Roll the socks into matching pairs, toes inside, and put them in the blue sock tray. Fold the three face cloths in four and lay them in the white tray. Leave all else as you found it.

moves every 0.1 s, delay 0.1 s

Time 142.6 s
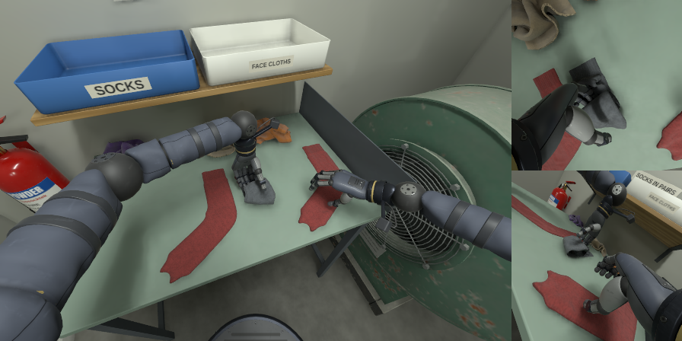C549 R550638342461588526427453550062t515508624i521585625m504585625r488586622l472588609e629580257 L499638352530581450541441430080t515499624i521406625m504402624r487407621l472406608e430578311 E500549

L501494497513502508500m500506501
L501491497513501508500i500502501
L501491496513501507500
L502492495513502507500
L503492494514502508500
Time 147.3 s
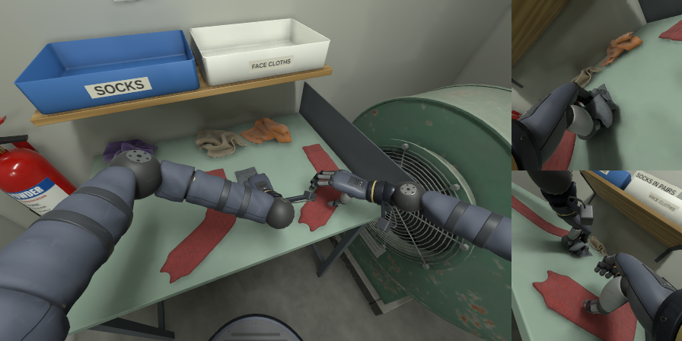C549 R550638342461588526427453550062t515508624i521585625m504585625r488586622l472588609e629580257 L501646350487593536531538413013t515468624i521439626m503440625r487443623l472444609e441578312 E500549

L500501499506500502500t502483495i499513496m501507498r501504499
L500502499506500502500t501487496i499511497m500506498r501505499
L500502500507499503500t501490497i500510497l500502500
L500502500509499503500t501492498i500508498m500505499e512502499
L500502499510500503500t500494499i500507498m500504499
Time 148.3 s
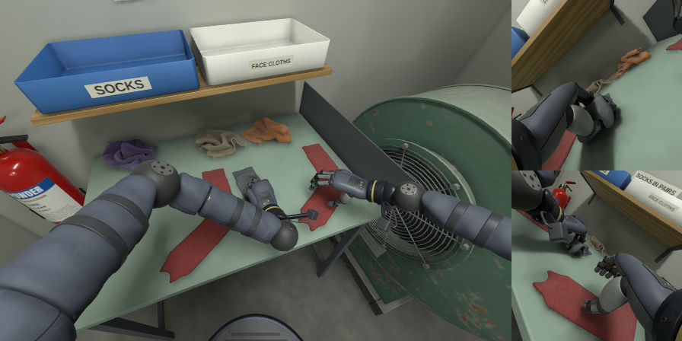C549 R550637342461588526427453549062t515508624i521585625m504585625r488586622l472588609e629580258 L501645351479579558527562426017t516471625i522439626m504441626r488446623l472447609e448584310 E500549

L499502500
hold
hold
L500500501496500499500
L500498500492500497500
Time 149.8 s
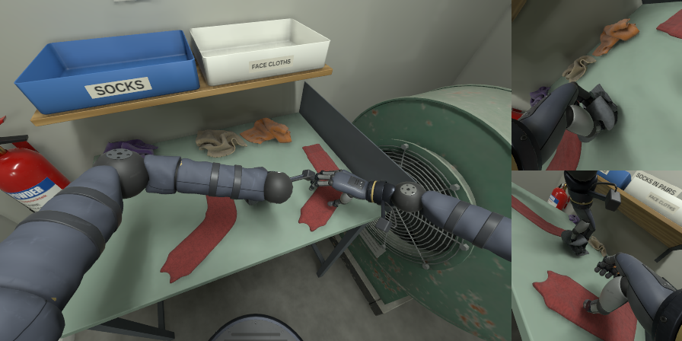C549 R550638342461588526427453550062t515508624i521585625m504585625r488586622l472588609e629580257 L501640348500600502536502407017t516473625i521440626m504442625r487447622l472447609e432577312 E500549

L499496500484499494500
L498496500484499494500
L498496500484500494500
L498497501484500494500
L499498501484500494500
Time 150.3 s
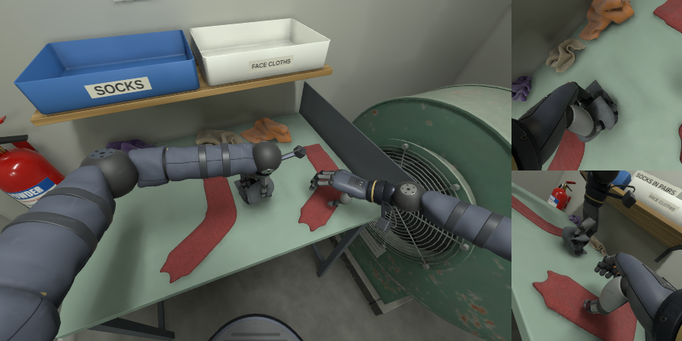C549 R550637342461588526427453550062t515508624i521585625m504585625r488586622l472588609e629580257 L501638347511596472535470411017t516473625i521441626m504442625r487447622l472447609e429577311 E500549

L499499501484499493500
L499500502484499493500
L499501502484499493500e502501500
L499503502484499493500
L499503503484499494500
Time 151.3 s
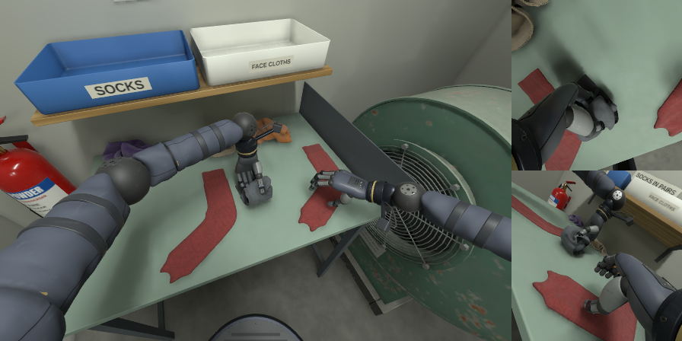C549 R550638342461588526427453550062t515508624i521585625m504585625r488586622l472588609e629580257 L501640348532562428524421443017t516473625i521441626m504442625r487447622l472447609e436582310 E500549

L499504502492499497500
L499502501496500499500
L500500500
hold
L500500500500500500500
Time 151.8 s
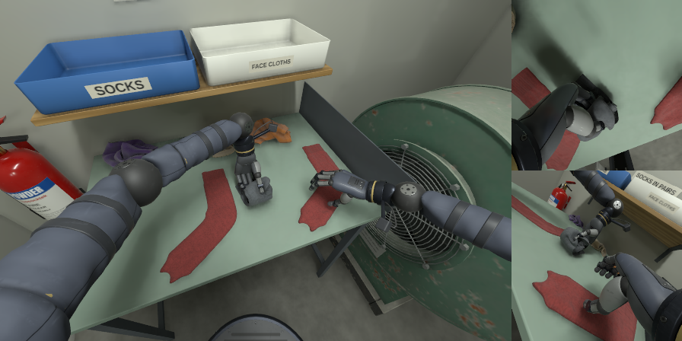C549 R550638342461588526427453550062t515508624i521585625m504585625r488586622l472588609e629580257 L501641348534555424522416450017t516473625i521441626m504442625r487447622l472447609e439583310 E500549

hold
hold
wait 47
L500501498500497500500
L500502496500495500500
L500502496500496499500
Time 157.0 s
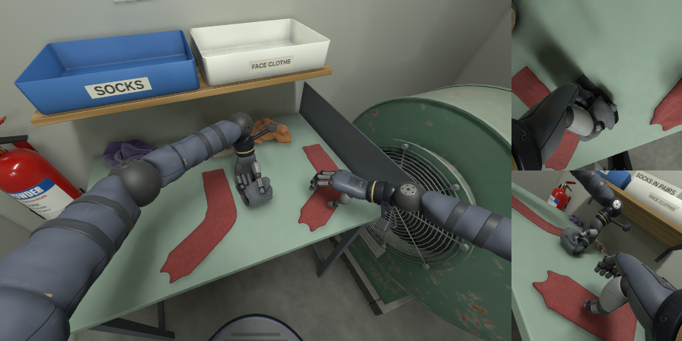C549 R550638342461588526427453550062t515508624i521585625m504585625r488586622l472588609e629580257 L501642348536555425524416451017t516473625i521441626m504442625r487447622l472447609e437583310 E500549

hold
hold
L500500500499500500500
hold
L500499500m500501500
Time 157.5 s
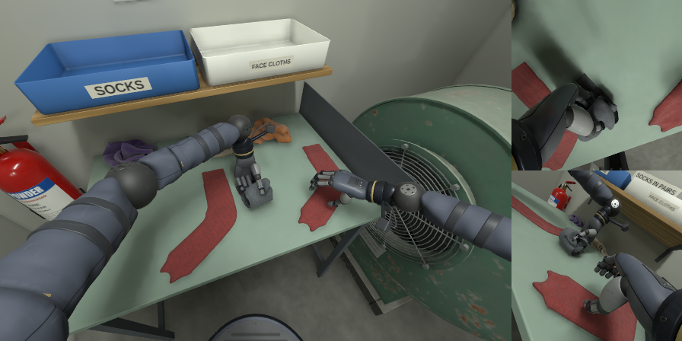C549 R550638342461588526427453550062t515508624i521585625m504585625r488586622l472588609e629580257 L501642347538554425524416452017t516473625i521441626m504442625r487447622l472447609e437584310 E500549

hold
hold
Lr500502500
L500500500501500500500r500501500
L499499502502500501500t499504500i500492501m500490501r499489502l497489502
L498498503503501502500t499518500i500476501m500474501r499472502l498474502
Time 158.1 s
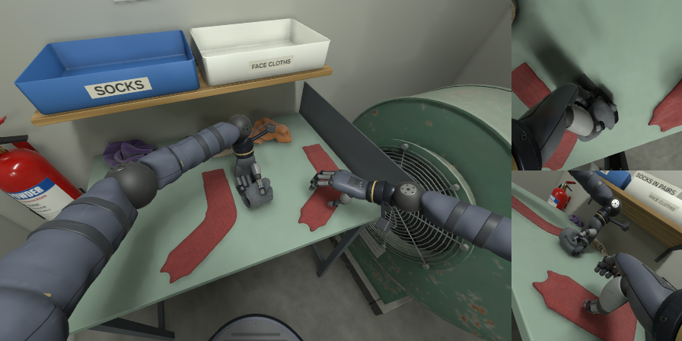C549 R550638342461588526427453550062t515508624i521585625m504585625r488586622l472588609e629580257 L501642348538556426525417450019t516474625i522440626m504441626r487446623l472445610e436584310 E500549

L498496504503501502500t499526499i499468499m500470500r499462500l500461497
L498497504503501502500t500523499i499472498m501476499r501471498l502470496
L497499504503501502500m501476498
L497500504504501502500i500490498m501479497r501491498l501494498
L497500504506501503500t500501500i500491499m500481497r501494499
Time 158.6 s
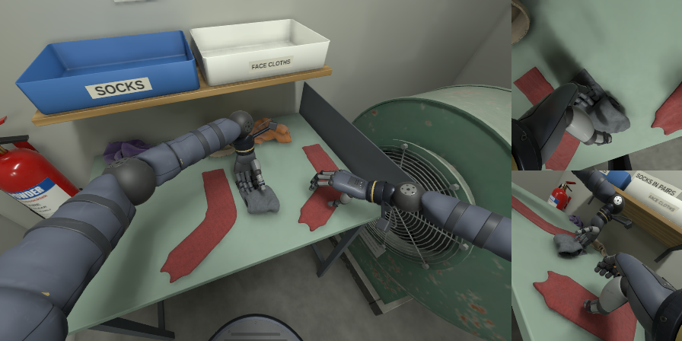C549 R550638342461588526427453549062t515508624i521585625m504585625r488586622l472588609e629580258 L500640350534562429526421444078t515501624i521408625m505409625r487408622l472406607e436582311 E500549

L497500503509501504500i500493499m500485497r500497499
L498499501512501505500
L498498500513501506500m499492499r500501500e487492501
L500497498514501507500i501499500m499496501
L501496498514501507500i501502501m499500502
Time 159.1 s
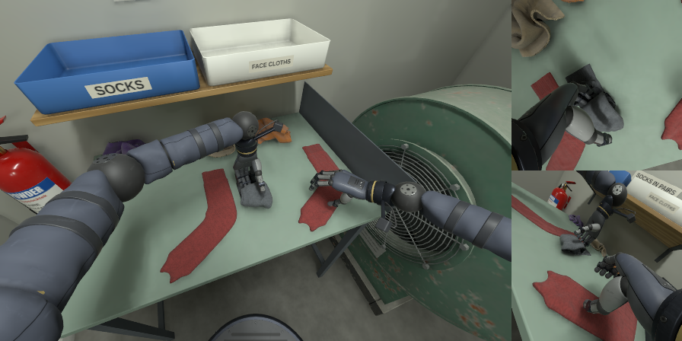C549 R550638342461588526427453550062t515508624i521585625m504585625r488586622l472588609e629580257 L499639351525579444533439428088t515501625i521401625m504395623r487405621l472405607e430578311 E500549

L501493497514501506500i500504501m500506502
L501491496515501506500m500509502
L501490496515501506500m500509501
L502490495514501506500i500501500
L502491494514501506500
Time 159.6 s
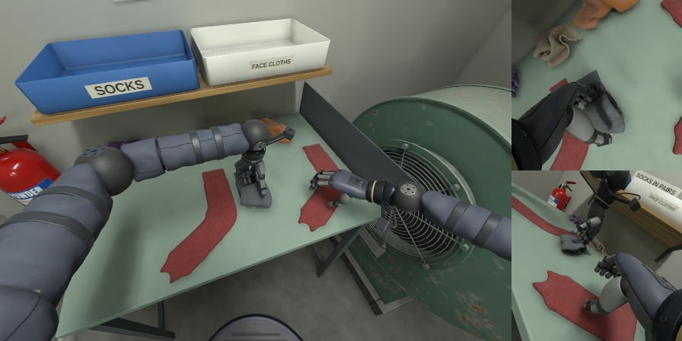C549 R550638342461588526427453550062t515508624i521585625m504585625r488586622l472588609e629580257 L499635350515593467537464414081t515501625i521405626m504405625r488405621l472405607e427575312 E500549

L503492493514501506500
L503492492514501506500
L502493492514501506500e505492503
L502493492515501506500
L503494493513501506500
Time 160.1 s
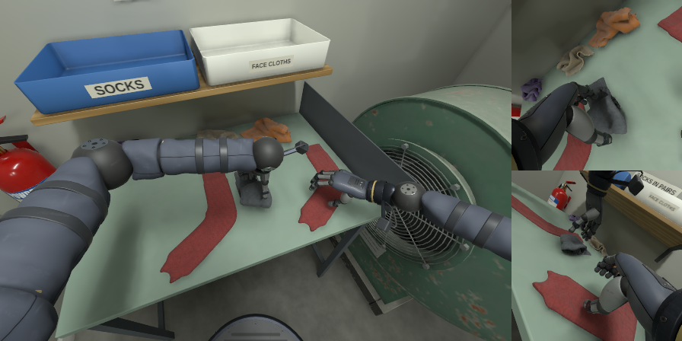C549 R550637342461588526427453550062t515508624i521585625m504585625r488586622l472588609e629580257 L500630347502600496537495407081t515501625i521405625m504405625r488405621l472405607e429571313 E500549

L502497496508501503500
hold
L499500500500500500500
hold
L500500500
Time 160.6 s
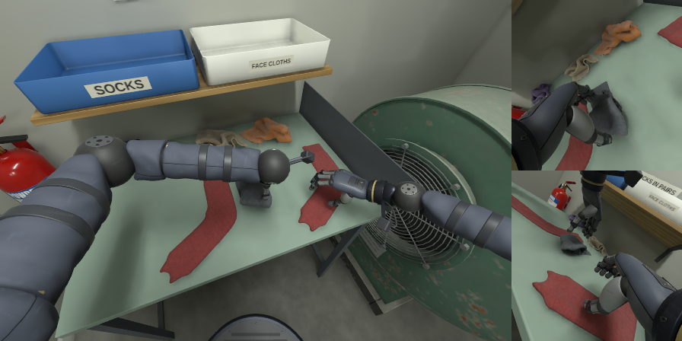C549 R550637342461588526427453550062t515508624i521585625m504585625r488586622l472588609e629580257 L501630346500600500537500407081t515501625i521405625m504405625r488405621l472405607e430570313 E500549

hold
Lr500501500l500501500
L499502498501501501500t500492500i500509500m500509500r500510500l500508502
L498505496503502501500t500496500i500502500m500501500r500505500l500504501
L498509494506503502500t501483501i500508501m500504500r500504500l500503501
L497512492508505503500t500497500i500504500m500505500r500504500l500504501
L497514492508506503500t500498500i500503500m500505500
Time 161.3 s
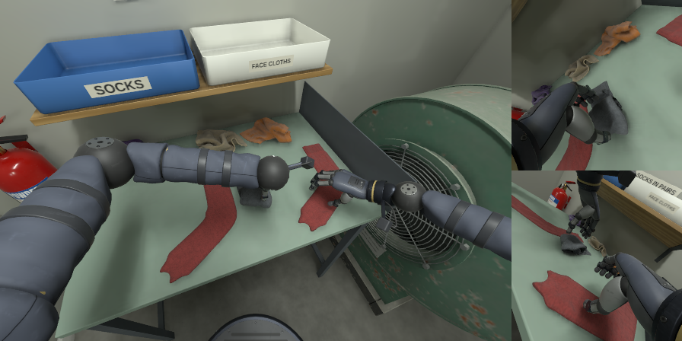C549 R550637342461588526427453550062t515508624i521585625m504585625r488586622l472588609e629580257 L500633345498600507534507406065t515491625i521412626m504410625r488411621l472410608e430572313 E500549

L498514493508505503500t500501499i500501499m500505500
L499515495507503502500m500501500
L500515497505502501500t501483498i500509499m500505499e505505499
L500515498503501501500t499500500i500501500m500501500
L501515499502500501500i500501500m500501500
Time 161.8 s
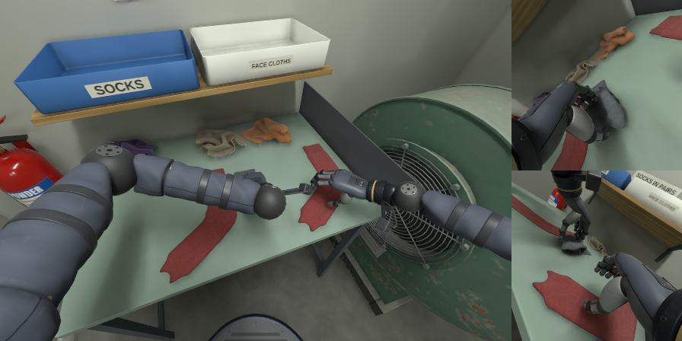C549 R550638342461588526427453550062t515508624i521585625m504585625r488586622l472588609e629580257 L499641343495598519526520406049t516482624i521419625m504417625r488416621l472414609e431576312 E500549

L501514498502500501500
L500510499502500500500t500503500
L500506499
hold
hold
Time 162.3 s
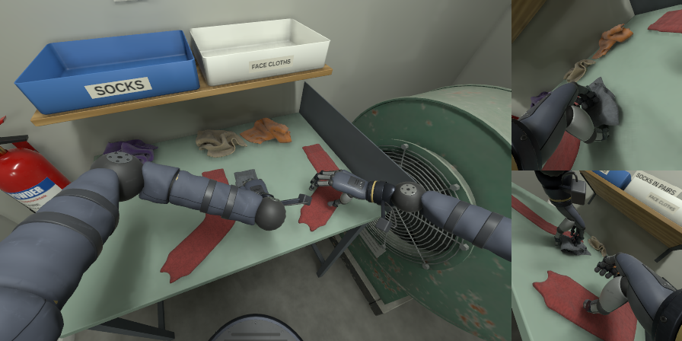C549 R550638342461588526427453550062t515508624i521585625m504585625r488586622l472588609e629580257 L499646342494597522527523406058t515489624i521417625m504416625r488416621l472414609e432579311 E500549

L499501500500500500500t500499500i500501500m500501500r500501500
L499502501502500501500t500491500i500510500m500509500r500509500l500509500
L499502502504500501500t500488500i500512500m500512500r500512500l500512500
L499502503504500501500t500489500i500512500m500512500r500512500l500511500
L499502502502500501500t500489500i500512500m500512500r500512500l500511500
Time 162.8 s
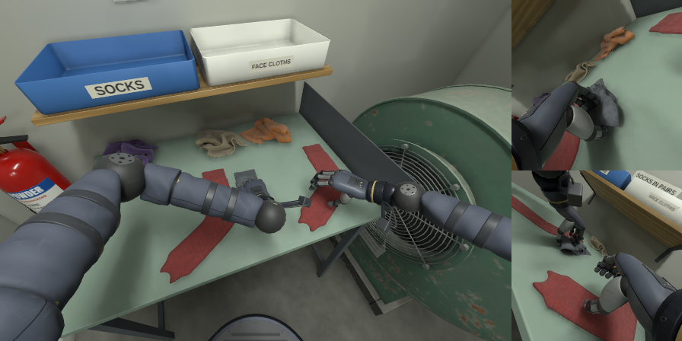C549 R550638342461588526427453550062t515508624i521585625m504585625r488586622l472588609e629580257 L499646343493596527526528408038t515479625i521426625m504426625r488426622l472425609e433579311 E500549

L500502501502500501500t500490500i500512500m500512500r500512500l501512500
L500502501503500501500t500489500i500513500m500512500r500512500l501512500
L499503501503500501500t500494500i500505500m500505500r500506500l500505500
L499503501503500501500t501485496i500510497m500505498r500506500l500504500
L499504501504500502500t503471488i499517493m501510496r500506500l500505500
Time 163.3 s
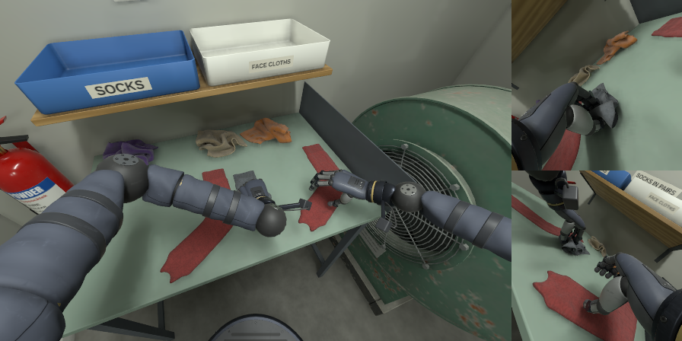C549 R550638342461588526427453550062t515508624i521585625m504585625r488586622l472588609e629580258 L499646345491594533526534410016t515468625i521437626m504437626r487439622l472438610e434580311 E500549

L499504502505500502500t505464482i499522491m501512495
L499504502506500502500e507502500
L499504501507500502500t504472485r500503499e508502500
L499503501509500502500t504473486e509504499
L499504502510500503500t503474487i499519493r500503499l500501500
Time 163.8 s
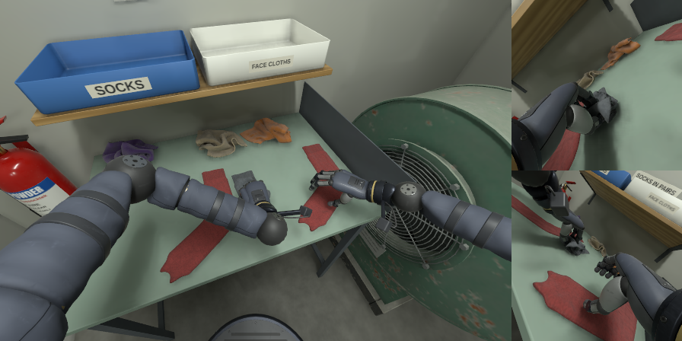C549 R550638342461588526427453549062t515508624i521585625m504585625r488586622l472588609e629580258 L498646346488589545524547415004t516459622i521440625m504441624r487443622l473443610e438581311 E500549

L499504502513499504500t503476488i499518493m500508497e510514495
L499504501514499504500t503479490i500518494r500503500e508519493
L499503501509500502500t503481492i501517495m500507498l500501500e502517493
L499501501503500501500t502482493i500516495
L498501502t501484494i499515495r501503499l500501500
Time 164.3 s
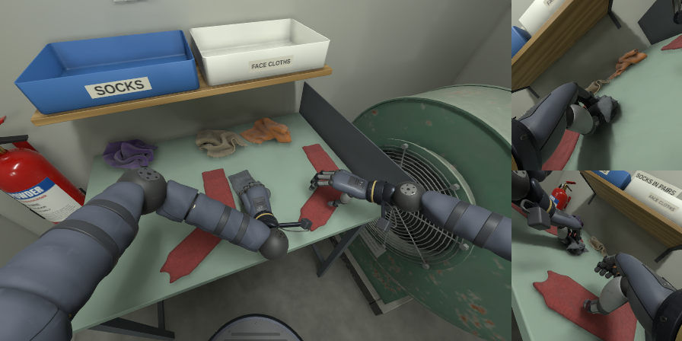C549 R550638342461588526427453550062t515508624i521585625m504585625r488586622l472588609e629580258 L498646347483579559522562424005t516460622i522440626m504441625r487444623l472444610e441587309 E500549

Lt501485495i499513496m500506498r501504499l500502500
L499502501500500500500t501488496i499512496
Lt500491497i499511497m500505499
Lt500493498i499510497m501504499
Lt500495499i500508498
Lt500496499r500503499
Lt499502501i500504499m500501500l500501500
L499502501
hold
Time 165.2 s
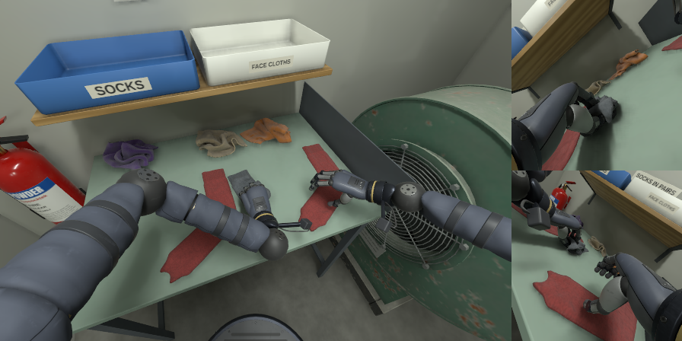C549 R550638342461588526427453550062t515508624i521585625m504585625r488586622l472588609e629580258 L498646347483578560521562424007t516463624i521440626m504442626r487446622l472447610e440587309 E500549

Lm500502500
Lr500503499
Lm500502499
L499502501499500500500t499499500i500504499
L499500501496500499500
L499498501492499498500
L499495502488499497500
L500492502485499496500l500501500
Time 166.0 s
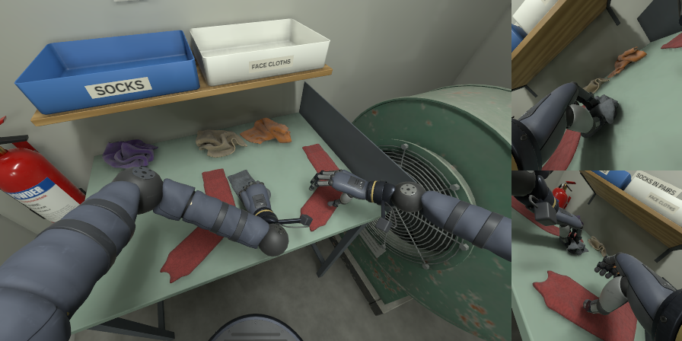C549 R550638342461588526427453550062t515508624i521585625m504585625r488586622l472588609e629580257 L498645347485585551524553419008t516465625i521441626m504443625r487448622l472447610e438586309 E500549

L500491501483499495500i500504499
L500491501483500495500
L500491502484500495500m500502500
L500491502484499495500
L500492502483499495500t499496499r501502500
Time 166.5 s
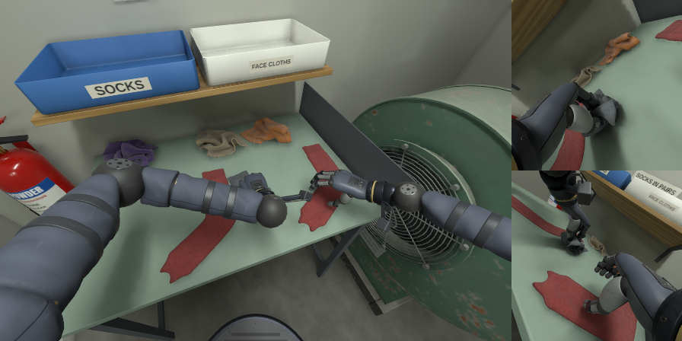C549 R550638342461588526427453550062t515508624i521585625m504585625r488586622l472588609e629580257 L498641346493597523528524407008t516466625i522443626m504444626r487449622l472448610e430581310 E500549

L501492502483500495500e491491502
L500492502484500495500e492491502
L500492502484500495500e493493501
L500493502484499495500
L500493502484499495500
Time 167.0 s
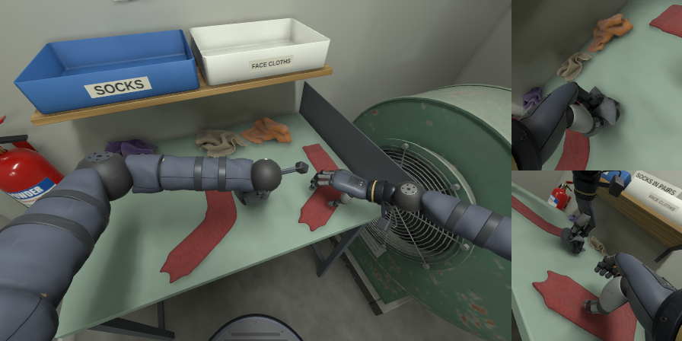C549 R550637342461588526427453550062t515508624i521585625m504585625r488586622l472588609e629580257 L499637346502600493530493405008t516466625i522443626m504444626r488450622l472448610e426578311 E500549

L500494502484500495500
L500495502484500495500
L500496502484500495500
L500498502484499495500
L500499502484499494500
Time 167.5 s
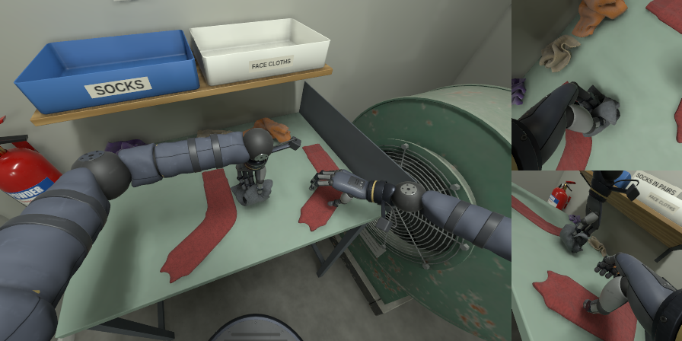C549 R550637342461588526427453550062t515508624i521585625m504585625r488586622l472588609e629580257 L499634346511593464528462412008t516466625i522443626m504444626r488450622l472448610e426578311 E500549

L499501501484499494500
L499502501484499494500
L499502501484499495500e507501501
L499502502484499495500
L499502502484499495500
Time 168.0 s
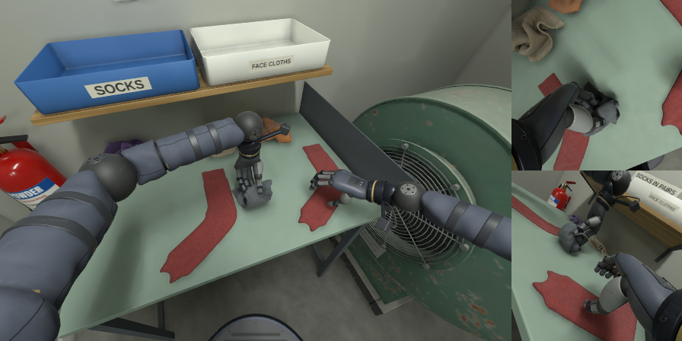C549 R550637342461588526427453550062t515508624i521585625m504585625r488586622l472588609e629580257 L500634346522574437524433430008t516466625i522443626m504444626r488450622l472448610e429579311 E500549

L500504501484499494500
L499505501485499495500
L499505500488499496500
L500503500492499497500
L500501500496500499500
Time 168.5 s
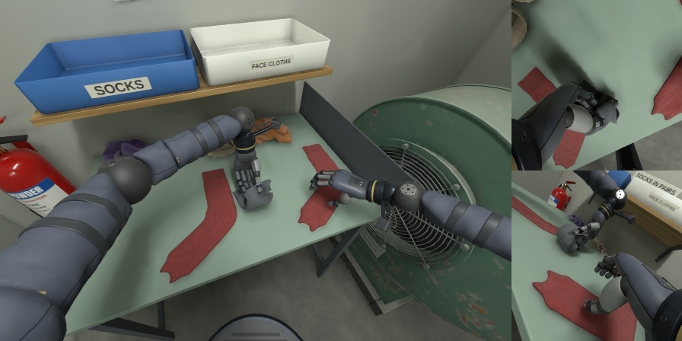C549 R550638342461588526427453550062t515508624i521585625m504585625r488586622l472588609e629580257 L500636346528557423519418446008t515466625i522443626m504444626r488450622l472448610e435582310 E500549

hold
L500500500500500500500
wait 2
L498502501500499500500
L497504502
L495506503499498500500
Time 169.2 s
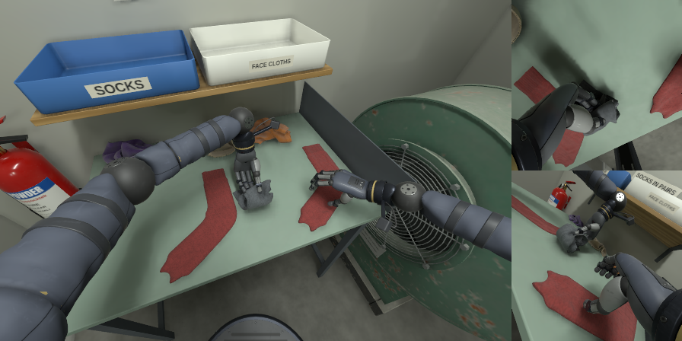C549 R550637342461588526427453550062t515508624i521585625m504585625r488586622l472588609e629580257 L499637346529556422519417447008t515466625i522443626m504444626r488450622l472448610e435582311 E500549

L495507503499497500500l500501500
L495507504499497500500
L495506505499497500500
L495506505500498500500
L495506506501498500500
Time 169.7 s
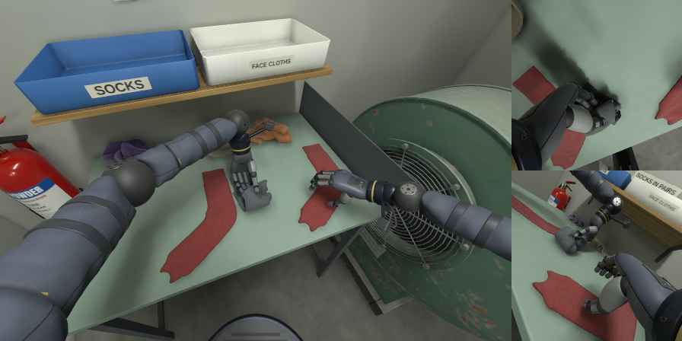C549 R550637342461588526427453550062t515508624i521585625m504585625r488586622l472588609e629580257 L497640348533555423522416450008t515466625i522443626m504444626r488450622l472449610e436583310 E500549

L495505507501498500500
L496504507501498500500
L497503506
L498502504
L499501502
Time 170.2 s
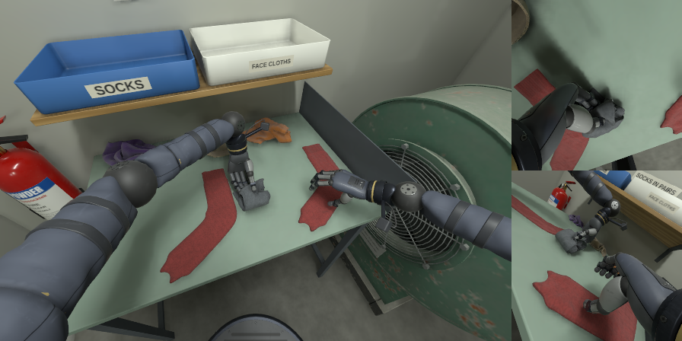C549 R550637342461588526427453550062t515508624i521585625m504585625r488586622l472588609e629580257 L495642352535556425523417449008t515466625i522443626m504444626r488450622l472449610e437583310 E500549

hold
hold
hold
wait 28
L500499500502499501500t500499499i500499500m500498500r499496501l499496501
L500499499505499502500t500512500i500486501m500485501r499485502l499485503
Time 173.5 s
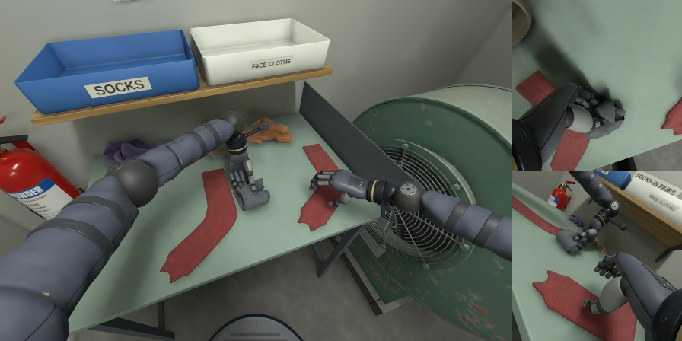C549 R550638342461588526427453550062t515508624i521585625m504585625r488586622l472588609e629580257 L495642352535558426524418448009t515467625i522442626m504443626r487448622l472447610e436583310 E500549

L499498500510500505500t500524500i499478501m500478501r499467501l499470501
L499497501515500507500t500526499i499476499m500476499r500466499l501473500
L499497502517500508500t500518499i500481499r501477498l501480498e483492501
L499498502517500508500m500489499l502488498
L499498502517500508500r501496499l501492498
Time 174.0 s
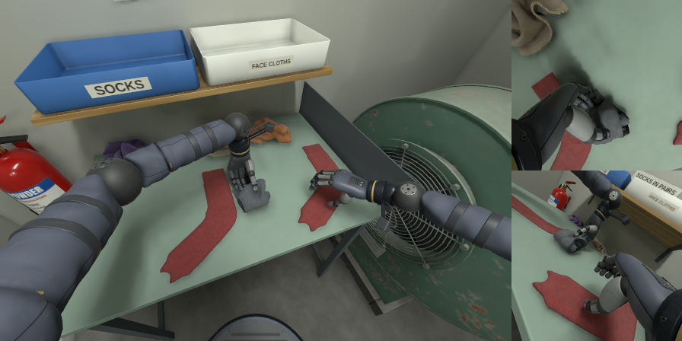C549 R550637342461588526427453550062t515508624i521585625m504585625r488586622l472588609e629580257 L494642354525580445534440428064t515493624i521415626m504415625r488413622l472413610e428581310 E500549

L499499502517500507500i500496499
L500499502516500507500r500499500
L499500502515500507500i500499500
L499500502512500506500r500501500
L499500502508500504500i500501500
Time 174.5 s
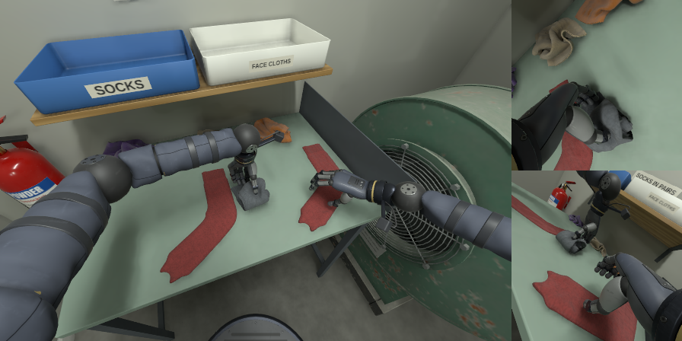C549 R550637342461588526427453550062t515508624i521585625m504585625r488586622l472588609e629580257 L493642355515593467539464416067t515494624i521412625m504413625r488412622l472410609e425579310 E500549

L499500503505500502500
L499499503504500502500
L498499503504500502500
L498500502503500501500
L498501503503500501500
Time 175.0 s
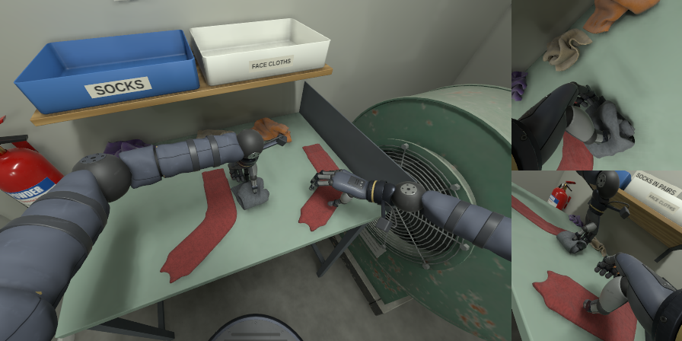C549 R550637342461588526427453550062t515508624i521585625m504585625r488586622l472588609e629580257 L492642357512596475541473413066t515494624i521413625m504413625r488412622l472410609e425579310 E500549

L499500503503500501500
L499500503503500501500
L498500503502500501500
L498500503502500501500
hold
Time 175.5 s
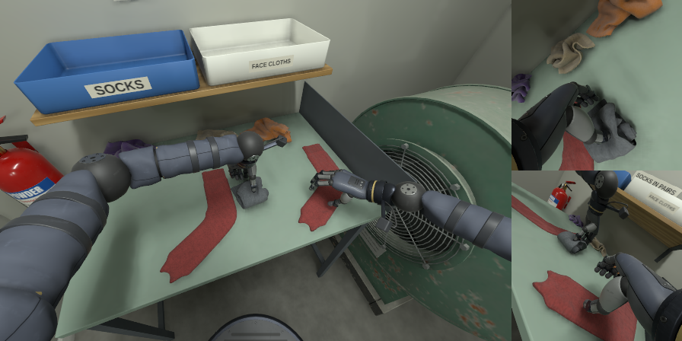C549 R550637342461588526427453550062t515508624i521585625m504585625r488586622l472588609e629580257 L491642359510597479541477412067t515494624i521413625m504413625r488412622l472410609e425578310 E500549

hold
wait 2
L500495500501500501500t500501500i500498500m500498500r500498500l500499500
L500489499503500502500t500509500i500490500m500490500r500490500l500492497
L500484498504500502500t500517499i500482499m500482500r500486500l500489495e498489503
L499482497505500502500t500516499m500483500r500484500
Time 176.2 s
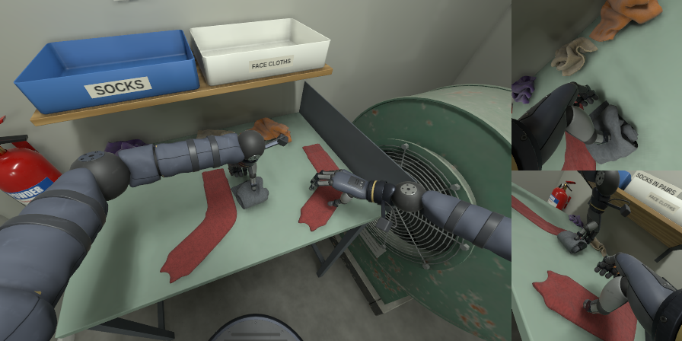C549 R550637342461588526427453550062t515508624i521585625m504585625r488586622l472588609e629580257 L491638359508598483541481411085t515503625i521403625m504404626r488403622l473404607e424576311 E500549

L500484496505500502500l500493496
L500488494505500502500l499493497
L501494492505500503500
L501498489505500503500
L503501485506500503500
